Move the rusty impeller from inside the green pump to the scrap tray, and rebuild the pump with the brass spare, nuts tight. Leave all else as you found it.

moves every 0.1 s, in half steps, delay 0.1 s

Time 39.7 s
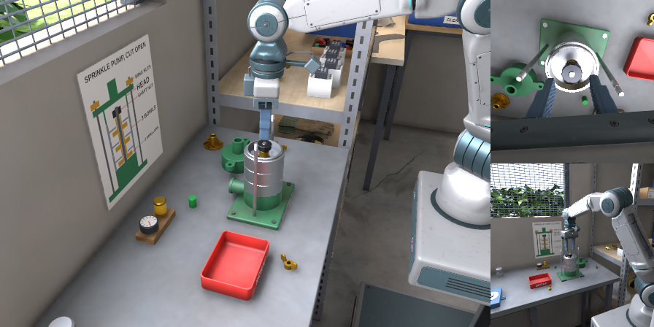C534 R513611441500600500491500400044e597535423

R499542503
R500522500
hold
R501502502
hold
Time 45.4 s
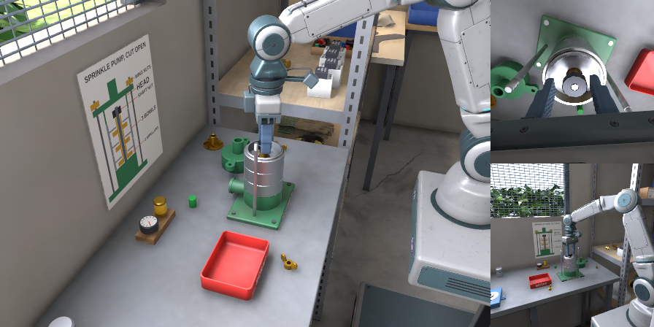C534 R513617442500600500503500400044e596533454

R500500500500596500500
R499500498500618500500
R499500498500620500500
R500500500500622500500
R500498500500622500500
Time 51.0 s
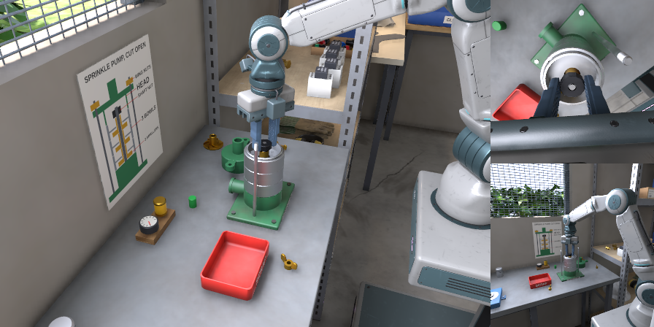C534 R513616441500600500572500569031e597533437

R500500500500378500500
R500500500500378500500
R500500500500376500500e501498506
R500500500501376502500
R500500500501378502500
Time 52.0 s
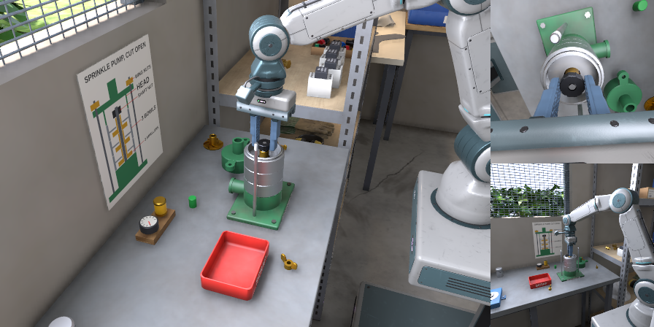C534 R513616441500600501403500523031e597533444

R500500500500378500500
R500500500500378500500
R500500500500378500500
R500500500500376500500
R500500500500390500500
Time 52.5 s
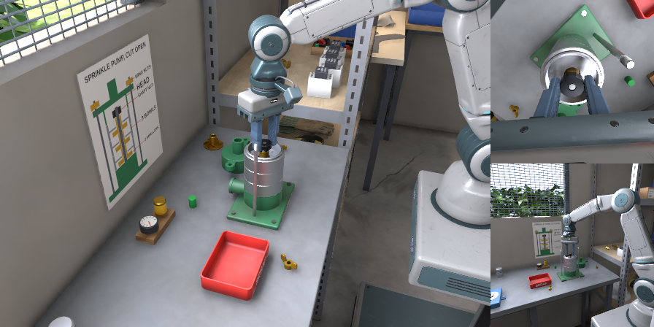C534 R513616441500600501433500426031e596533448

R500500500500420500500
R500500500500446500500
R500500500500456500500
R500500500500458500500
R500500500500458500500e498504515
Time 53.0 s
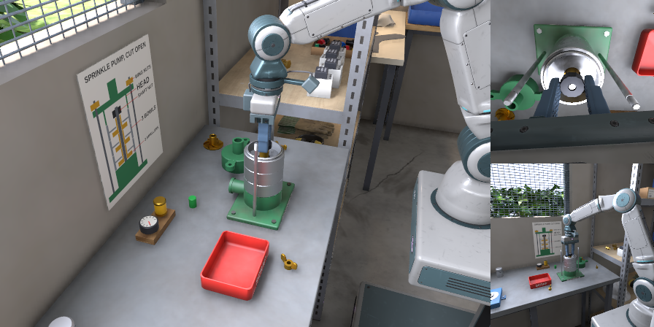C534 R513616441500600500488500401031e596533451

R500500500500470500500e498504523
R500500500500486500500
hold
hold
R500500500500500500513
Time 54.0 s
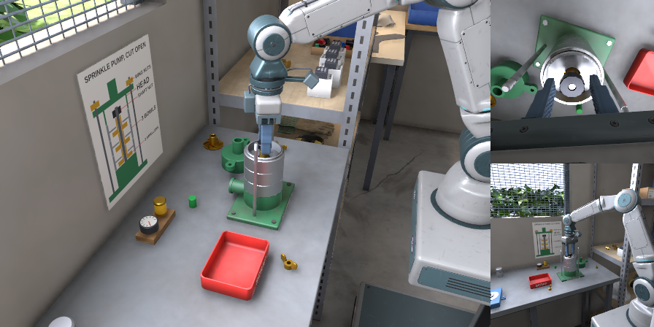C534 R513616441500600500505500400044e596534453

R500498500500598500500
R500498500500618500500
R500500500500622500500
R500500500500622500500
R501500502500622500500
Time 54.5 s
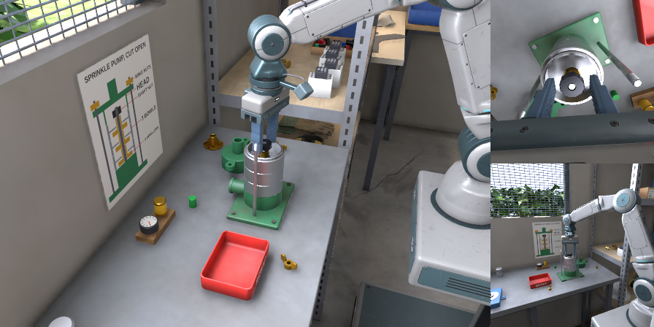C534 R513616441500600500426500433044e596533449

R501500502500622500500
R501500502500622500500
R500500500500622500500
R500500500500622500500
R500500500500622500500
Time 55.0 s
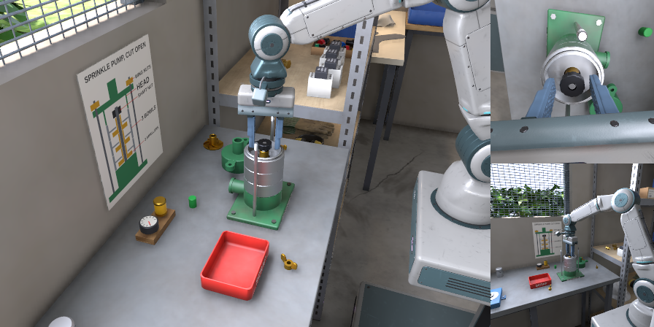C534 R513616441500600500406500533044e597533446

R500500500500622500500
R500500500500622500500
R500500500500622500500
R500500500500622500500
R500500500500622500500
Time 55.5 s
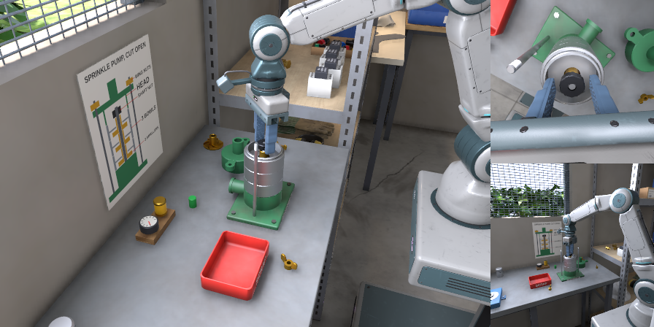C534 R513616441500600501483499599044e597533442

R500500500500622500500
R500500500500622500500
R500500500500622500500
R500500500498624501500
R500500500501622502500
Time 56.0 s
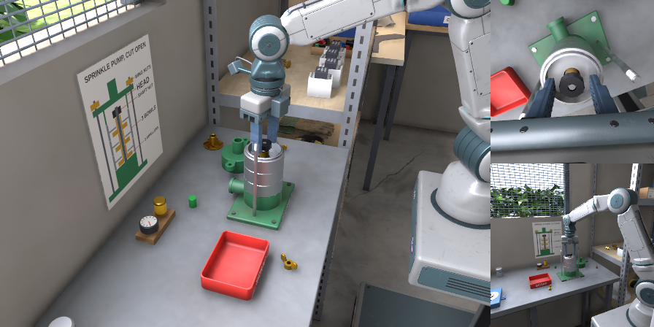C534 R513616441500600500579499562044e597533438

R501498502501622502500
R500500500500622500500
R501500502498622501500
R500500500498622501500
R500498500500622500500
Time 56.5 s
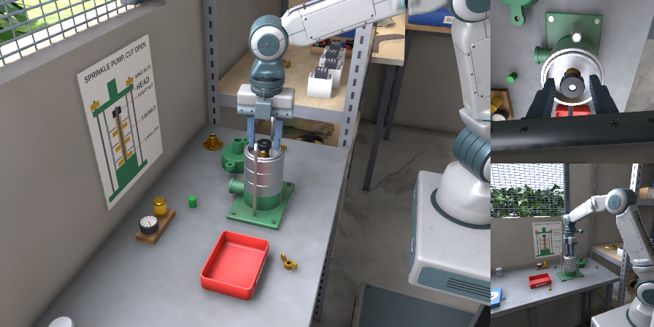C534 R513616441500600500592500461044e597533434

R500500500500622500500
R500500500500612500500
R500500500500582500500
R500500500500554500500
R500500500500540500500
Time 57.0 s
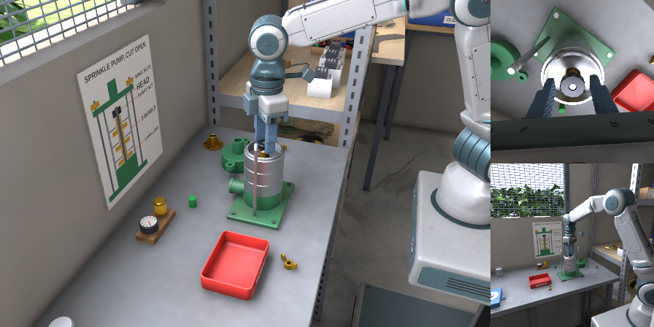C534 R513616441500600500526500404044e596533431

R501500502500536500500
R500500500500536500500e500502486
R500502500500536500500e498508466
R501500497500528500500e498510459
hold
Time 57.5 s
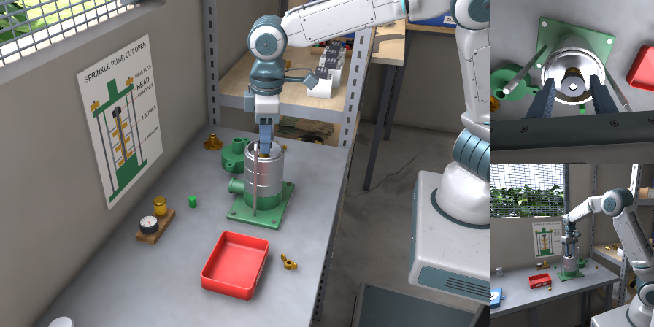C534 R513616441500600500494500400044e596535425

hold
hold
R501500502500500500460
R500500500500500500460
R500500500500500500469
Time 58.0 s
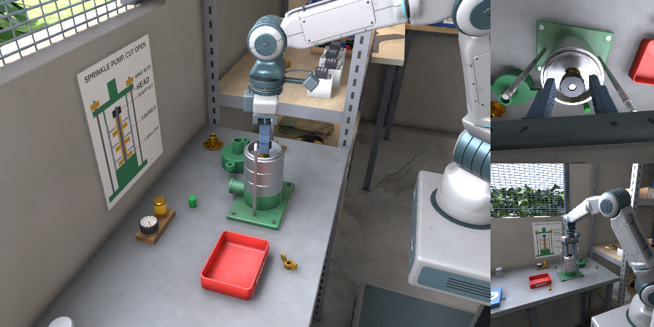C534 R513616441500600500491500400031e596535425

hold
hold
R500500500500470500500
R500498500500424500500
R501498502500390500500
R501498502500380500500
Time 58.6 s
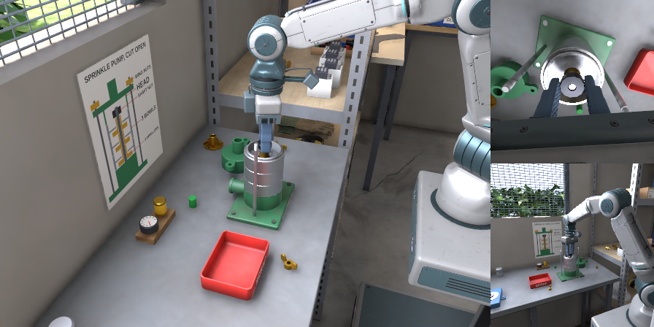C534 R513616441500600500524500403031e596534427

R500498500500378500500
R500498500500378500500
R500498500500378500500
R500498500500378500500
R500498500500378500500
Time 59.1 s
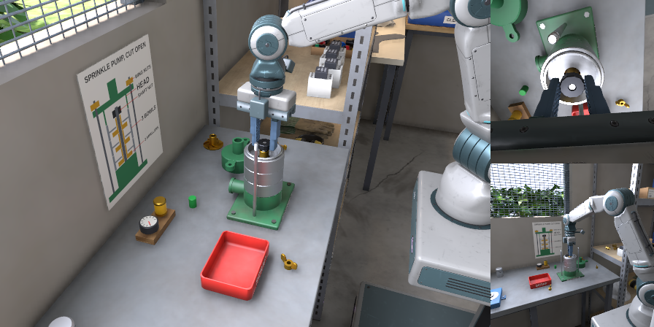C534 R513616441500600500597500474031e597533433

R500498500500378500500
R500498500500376500500
R500498500500376500500
R500498500501378502500
R500498500501378502500
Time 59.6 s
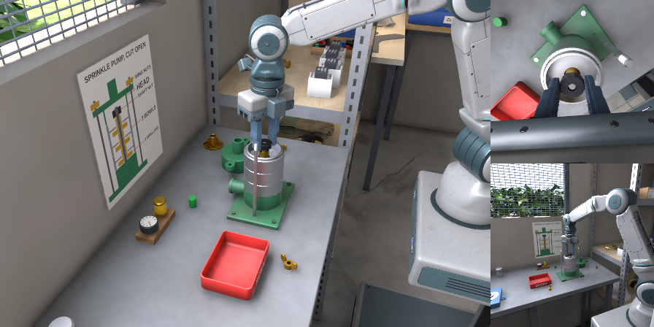C534 R513616441500600500569500573031e597533437

R500498500500378500500
R500498500502378499500e500500507
R501498502502378499500
R501498502500378500500
R501498502500378500500
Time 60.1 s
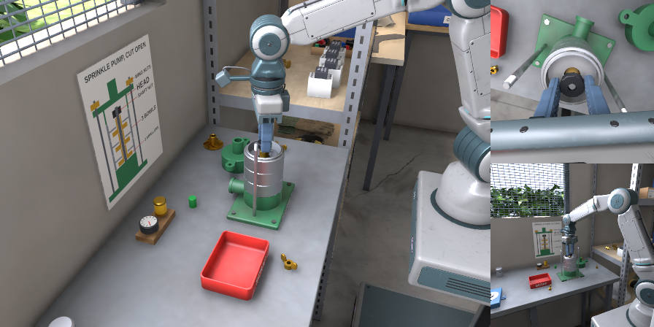C534 R513616441500600500470500595031e597533441

R500498500502378499500
R500498500502378499500
R500498500500378500500
R500498500500376500500
R500498500500376500500
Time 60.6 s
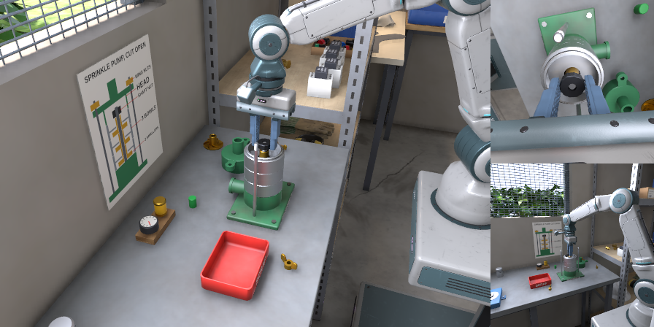C534 R513616441500600500402500519031e597533444

R500498500500378500500
R500498500500378500500
R500498500500378500500
R500498500500378500500
R500498500500398500500
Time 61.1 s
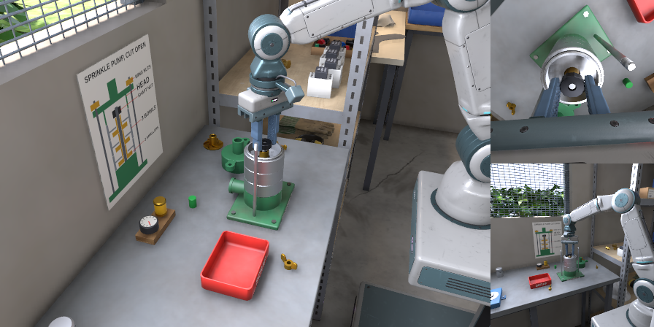C534 R513616441500600501436501423031e597533449

R500498500500428500500
R500498500500452500500e502498499
R500498500500460500500
R500498500500460500500
R501502502500460500500e498502520
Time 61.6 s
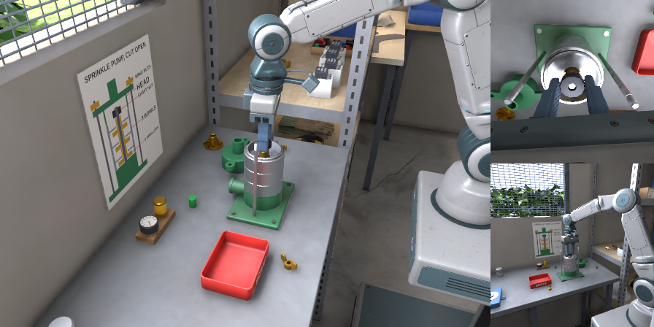C534 R513616441500600501487501401031e597533450

R501500502500466500500e497506537
R501494502500476500500e498508546
R500492500500486500500
R500494500e499502517
hold
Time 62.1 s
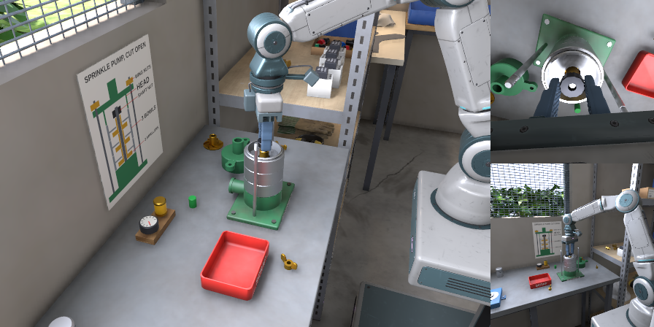C534 R513615441500600501510501401031e596534457

hold
hold
R502478499
R501454502500504500500
R503430512500530500500
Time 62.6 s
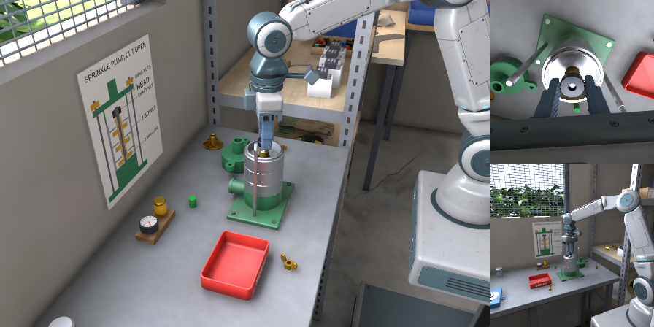C534 R513612441500600501510501400031e597533457

R505420527500560500500
R509428553500584500500
R514448571500596500500
R515476585500602500500
R515494585500604500500
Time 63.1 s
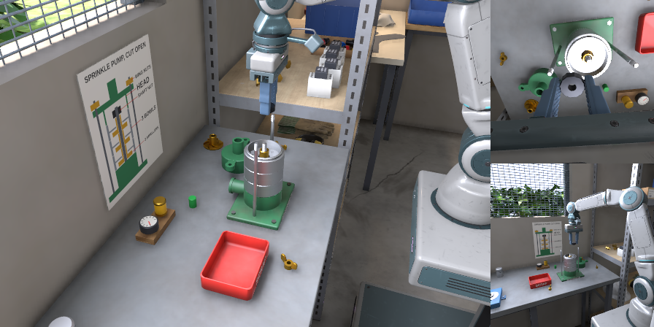C534 R515596452500600501450500414031e603531456

R514514583500604500500
R514526579500602500500
R512540573500602500500
R511550564500602500500
R509562556500602500500
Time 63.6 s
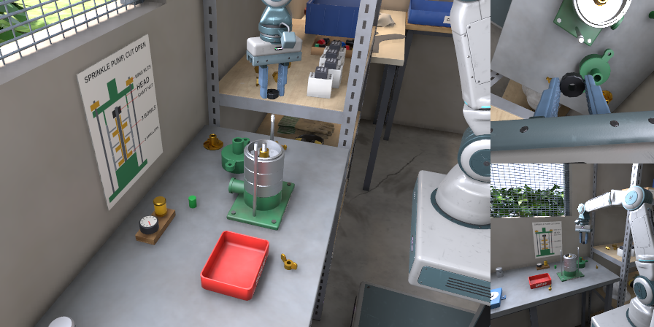C534 R518602472500600500401500487031e604531458

R508570547500602500500
R507580538500604500500
R505586530500602500500
R504598521500594500500
R501606513500582500500
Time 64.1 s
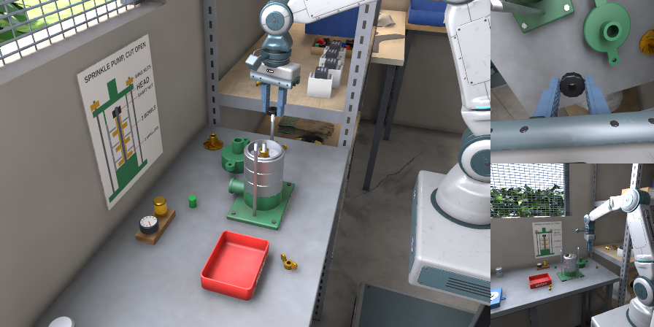C534 R520622483500600500428500569031e598533460

R500610504501552502500
R500608500
R500596500500504500500
R500576500
R500552500
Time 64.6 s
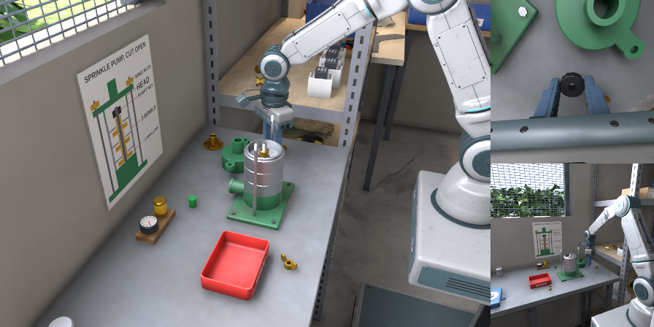C534 R520648484500600500452500588031e588539464

R500532500
R500516500
R500506500500500500515
hold
hold
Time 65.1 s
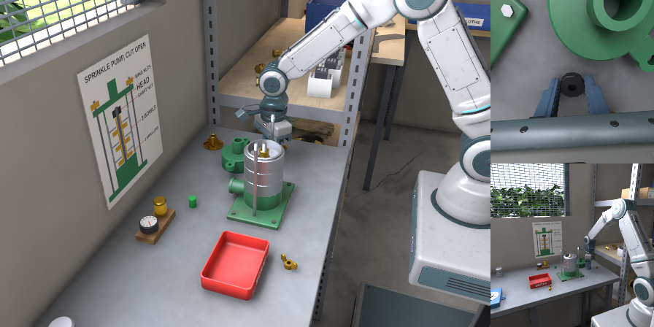C534 R520654484500600500452500588031e586541464

hold
hold
hold
hold
hold
R500478500
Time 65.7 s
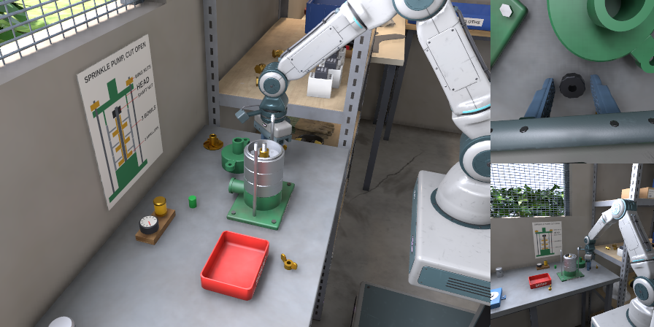C534 R520654483500600500452500588046e586541465

R500452500
R500420500
R503402501
R501388502
R502386499500500500503
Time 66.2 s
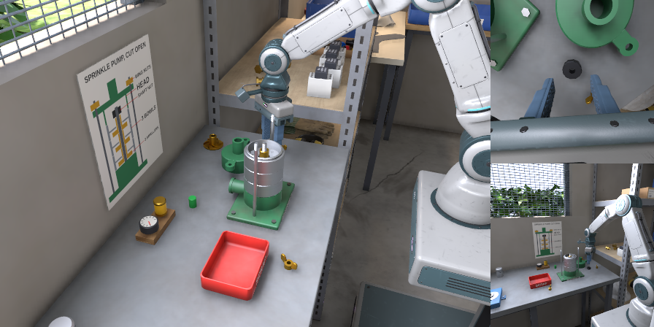C534 R520635484500600500452500588046e595535461

R500386496
R499388491499500498522
R497390480
R494398464500502500521
R490416438
